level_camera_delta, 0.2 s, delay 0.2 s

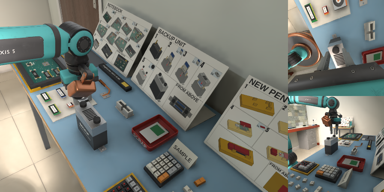R -179 499 583, 0 100 0, 83 0 55, 39. Camera 651, 5 63 78, 100 -8 0

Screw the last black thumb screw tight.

R515491481501385500500
